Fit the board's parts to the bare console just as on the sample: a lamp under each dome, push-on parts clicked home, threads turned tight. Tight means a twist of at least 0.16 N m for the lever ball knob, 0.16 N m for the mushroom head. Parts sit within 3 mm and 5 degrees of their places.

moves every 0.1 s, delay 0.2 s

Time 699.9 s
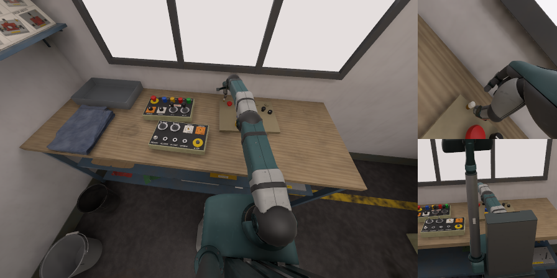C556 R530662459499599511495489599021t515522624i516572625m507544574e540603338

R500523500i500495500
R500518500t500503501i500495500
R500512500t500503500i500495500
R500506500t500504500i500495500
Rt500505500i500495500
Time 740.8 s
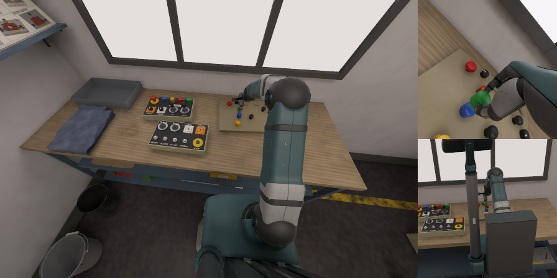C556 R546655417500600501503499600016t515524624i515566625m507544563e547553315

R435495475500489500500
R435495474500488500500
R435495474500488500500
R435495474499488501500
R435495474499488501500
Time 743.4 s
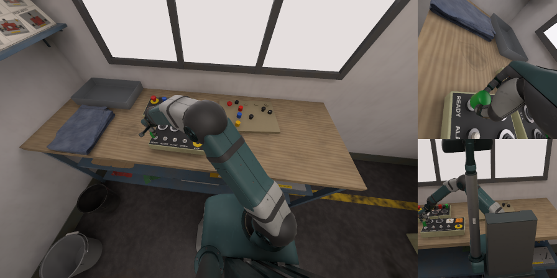C556 R419654366500600500428500569017t514524624i515566625m507545562e498556297

R501514502
R501510501
R500508500
R500508500
R500509500
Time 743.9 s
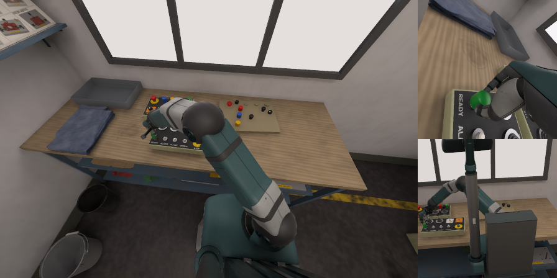C556 R419660367499600500428499570017t514524624i515566625m507545562e496558299

R500509500
R500506500
hold
hold
R500500500t502511498i502490497
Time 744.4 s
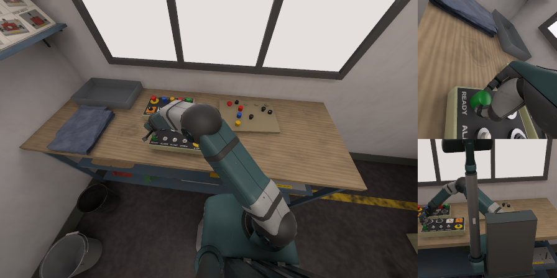C556 R419663367499600500428499570017t514524624i515566625m507545562e495560300

R500499500t501504499i501496499
R500495500t500499500i500501500
R500490500t500497500i500503500
R501484499t500496500i500503500
R501483498500499499500
R501488498t500499500i500503500m500499502
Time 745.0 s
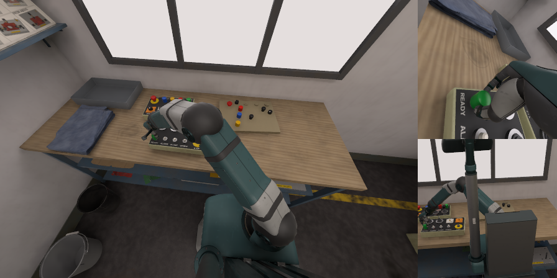C556 R419661367499600500428499570020t514522624i515569625m507545562e496559299

Rt501501500i500503500m500499506
Rm500500507
Rm500500506
Rt501504500i500496500m499499507
R500501502t500504501
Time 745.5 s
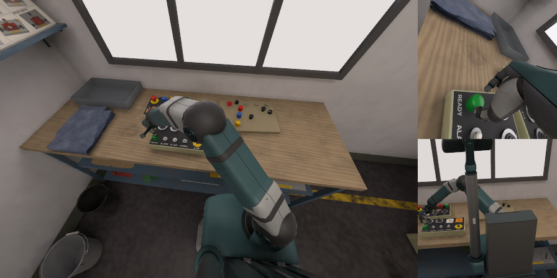C556 R420657366500600500428500569023t515521624i515572625m507545568e497556298

R500501503i500496500
R500501502t500503500i500496500
R500501501t500505500i500496500
R500501500i500496500
R500501500t500504500i500496500
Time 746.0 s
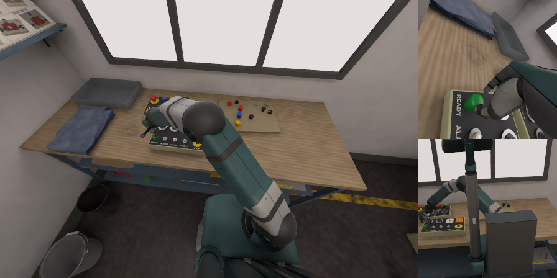C556 R420657367500600500428500569015t515525624i515568625m506543574e497557299

Rt500504500i500496500
R500501500t500504500i500496500
Rt500504500i500495500
R500501500t500504500i500495500
R500502500t500504500i500495500
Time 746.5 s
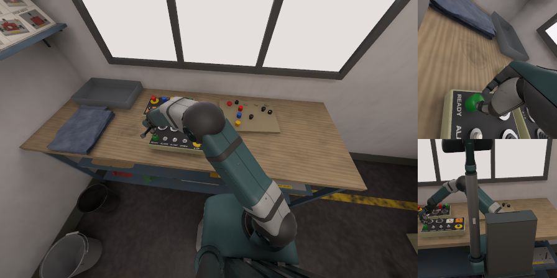C556 R420658367500600500428500569006t515532624i516562625m506543574e497557299

R500503500t500504500i501495500
R500505500t500504500i501495500
R500506500t500505500i501495500
R501510500t500505500i500495500
R500513500t500506499
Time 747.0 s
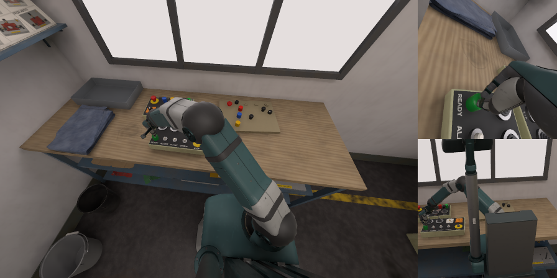C556 R419659367500600500428500569000t515537625i516555626m506543574e496558299

R500516500i501494498
R500518501t501512496i502491497m500500498
R500519501t501510498i501496499m501500497
hold
R500513501i500499499m500500498
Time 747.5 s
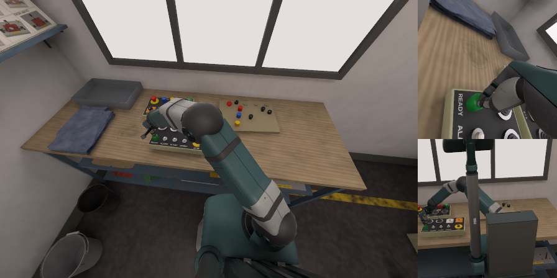C556 R419659368499600500428499569000t515537625i518548625m506543573e495559300

R500505501t500506499i499502501m500500501
R500498501
R500492501m500500502
R500491500m500500502
Rt501506499i500498500m500500501
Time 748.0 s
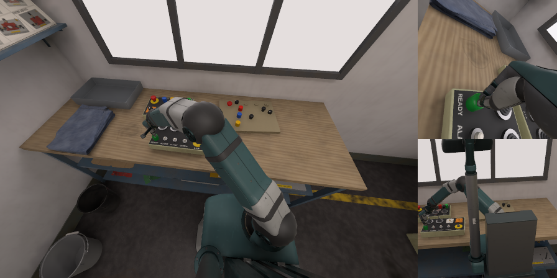C556 R420658367500600499428501569000t514539626i517550625m506543572e497558299

R500499500t501506498
Rt501506498i500496499m500500499
Rt501506498i501495499m500500498
Rt501506498i501494498m500500497
Rt501505498i501495498
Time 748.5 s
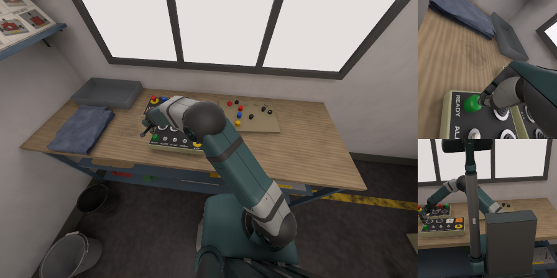C556 R420656367500600500428500569000t514541625i516552626m506543573e497557298

R502493501t501499499i500503500m500500499
R505484502500501500500t501485500i499519502m500500502
R517481508500503500500t500473500i498531502m500500503
R530485515500505500500t500473499i498530499m500500503
R544492522500508500500t500483499
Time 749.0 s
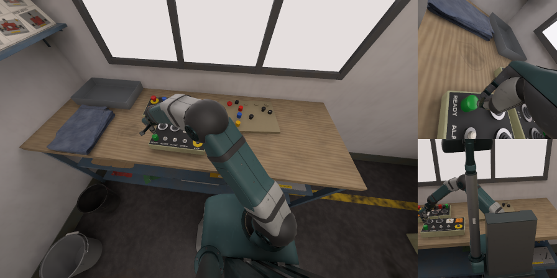C556 R422651369500600500429500570012t515527625i516565627m506543572e500554298

R553497527500510500500
R559500529500511500500
R560501530500511500500
R560501530500511500500i500499500
R560502531500512499500
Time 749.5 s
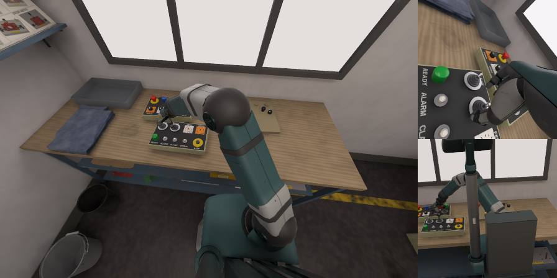C556 R449649381499600500442499582038t515510624i515584625m506543574e511548300

R561501531500512499500
R561501531500512500500t500501500
R561501530500512500500
R561502530500512499500
R561502530500511499500
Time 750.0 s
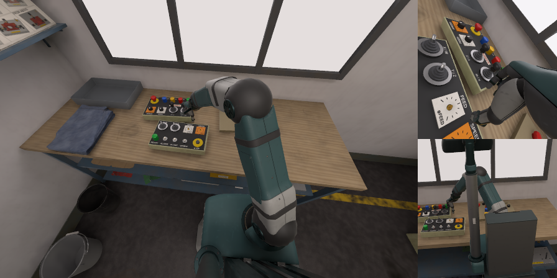C556 R479650396499600500461500592038t515511624i515583625m506543574e523547305

R561501530500511500500
R561501530500512500500
R562501530500512500500
R562502530500511500500
R561501530501510499500
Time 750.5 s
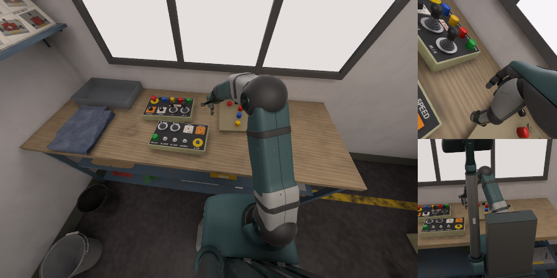C556 R509651411499600500481500598037t515511624i515583625m506543574e533550311

R561501530501510499500
R561501530501510500500
R561502529500510500500
R560503528500510500500
R553508525500508500500
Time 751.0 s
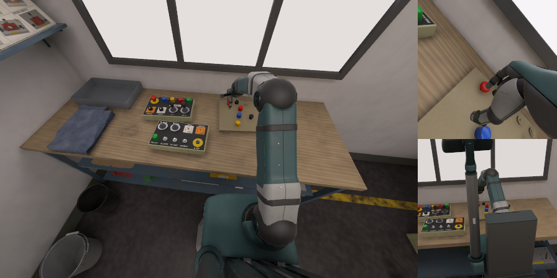C556 R540652426500600500500500600037t515511624i515583625m506543574e545558320

R543515520501506500500
R527520513501504500500
R513522506
R505516501
R502507500
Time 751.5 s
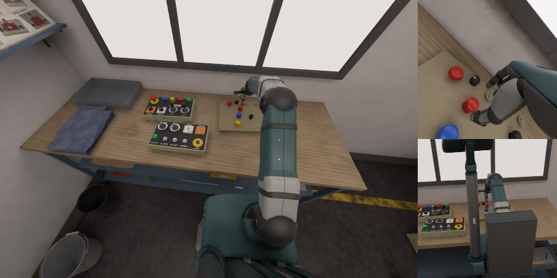C556 R558658435499600500510500600037t515511624i515583625m506543574e551567326

hold
hold
R500509500t500503500i500496500
R500518500t500505500i500495500
R500522500i500495500
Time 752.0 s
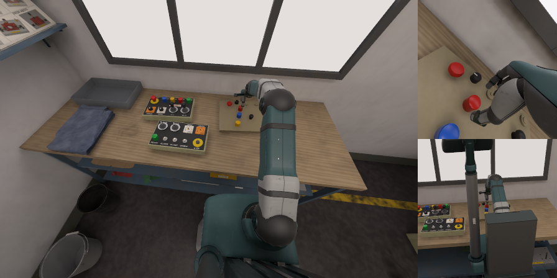C556 R559662435500600500510500600036t515511624i515582625m506543574e552570328

R500519500t500504500i500495500
R500513500t500504500i500495500
R500506500500500500500i500495500
R500502500t500504500i500495500
Rt500504500i500495500
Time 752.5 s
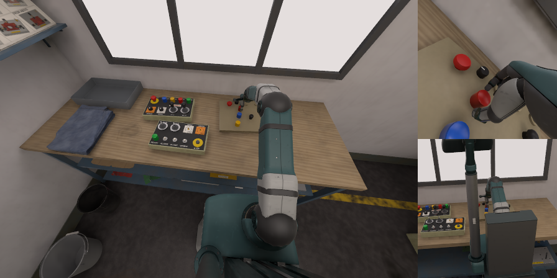C556 R559671435500600500510500600026t515518624i515574625m506543574e552575330

Rt500504500i500494500
Rt500504500i500494500
Rt500504500i500494500
Rt500501500i500497500
Rt500505499i501494498
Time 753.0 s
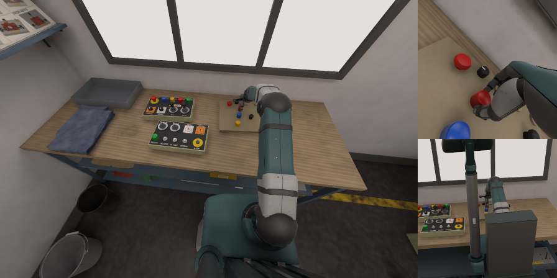C556 R559671435500600500510500600018t515522625i515567626m506543574e552575330

Rt501511498i502490497m500500497
Rt501515497i502486496
Rm500500497
Rt501516496i502486496m500500497
Rm500500497
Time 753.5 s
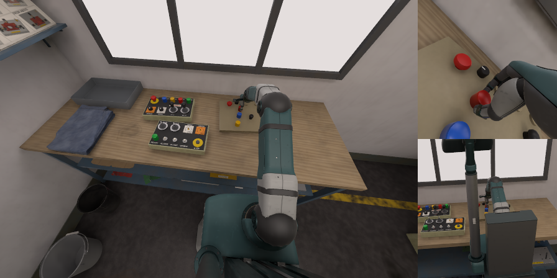C556 R559671435500600500510500600016t515523624i515565625m507543571e552575330

R500498500m500500497
R499490499
R496481497500499500500t501515497m500500497
R485477491500497500500
R472478484500496500500
R458483476500494500500t502515496m500500497
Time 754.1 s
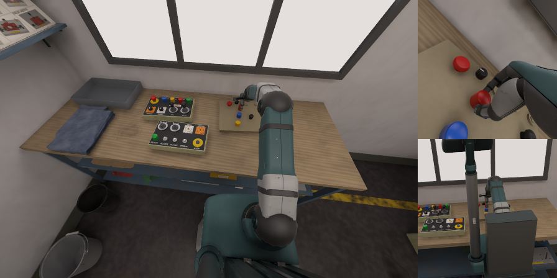C556 R558667435500600500509500600016t515524624i516565625m507544567e552572328

R448489470500492500500
R443493467499490500500
R442494467499490500500m500501499
R441494468499490500500
R441494467500490500500
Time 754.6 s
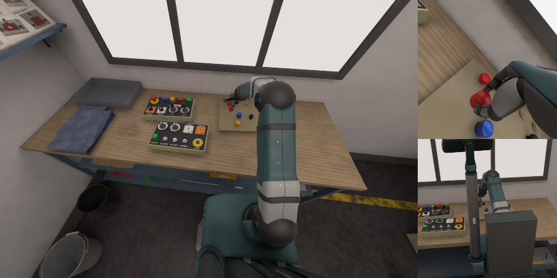C556 R534659421500600500495500600016t515524624i516565625m507544563e541556318

R441494467500489500500
R441494467500489500500
R440494467499489500500
R440494467499488500500
R440495466499488500500
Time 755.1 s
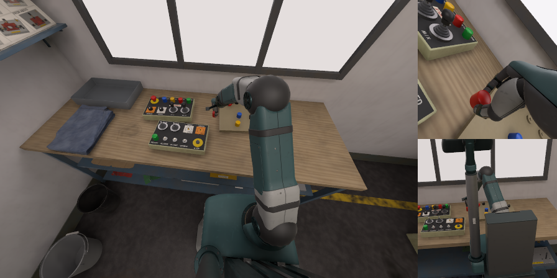C556 R504656404500600501476499597016t515524624i516565625m507544563e530548309

R441495466500488500500
R441494467500488501500
R440494467500488501500
R440494466499488500500
R441494466499488500500
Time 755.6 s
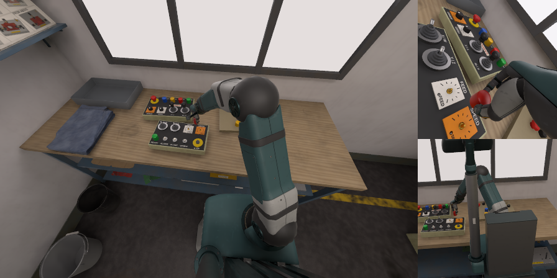C556 R475653388500600501456500590016t515524624i516565625m507544563e520545301

R441494466500488500500
R442495466500488501500
R448498469500489500500
R457502474500491500500
R470509482500494501500
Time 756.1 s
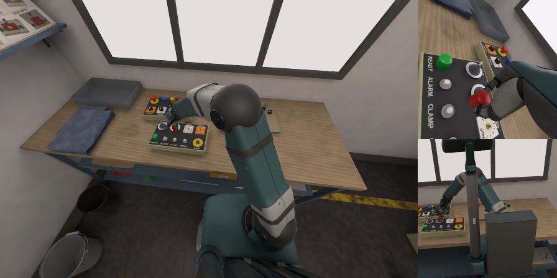C556 R445650371500600500437500578016t515524624i516565625m507544563e510546295

R482514489500497501500
R492511495
hold
hold
R500500499
